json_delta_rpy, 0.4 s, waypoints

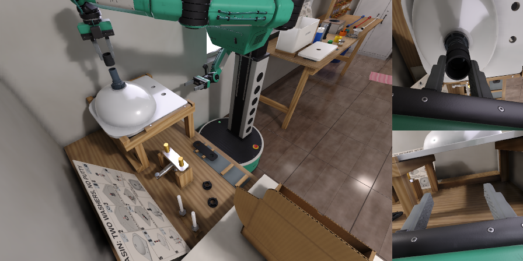R 278 -135 149, 99 9 13, 9 -100 -1, 76. L 689 -137 466, -1 0 -100, -95 32 1, 33. Base. Camera 880 667 751, -43 -56 -70, -76 65 -5

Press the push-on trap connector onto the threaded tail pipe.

{"right": {"position": {"x": -0.4, "y": 0.8, "z": 0.2}, "rotation": {"roll": -0.1, "pitch": 0.0, "yaw": 0.0}}, "left": {"position": {"x": 1.5, "y": 7.0, "z": -4.0}, "rotation": {"roll": 0.0, "pitch": -0.4, "yaw": 0.1}, "grip": 0.27}}
